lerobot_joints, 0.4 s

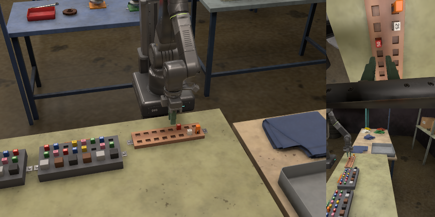R joints -4 24 116 -1 40 -84, 388 -44 74, 0 -1 -100, 100 -1 0, 21. Torso joints 510. Base. Camera 1478 -339 971, -78 18 -60, 23 97 0
{"j1.pos": -4.3, "j2.pos": 23.8, "j3.pos": 116.0, "j4.pos": -1.2, "j5.pos": 40.1, "j6.pos": -84.3, "grip.pos": 19, "t1.pos": 509.7, "forward.pos": 0.0, "left.pos": 0.0, "turn_left.pos": 0.0}

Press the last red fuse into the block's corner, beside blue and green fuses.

{"j1.pos": -9.3, "j2.pos": 25.4, "j3.pos": 117.2, "j4.pos": -0.6, "j5.pos": 37.4, "j6.pos": -79.7, "grip.pos": 19, "t1.pos": 509.7, "forward.pos": 0.0, "left.pos": 0.0, "turn_left.pos": 0.0}
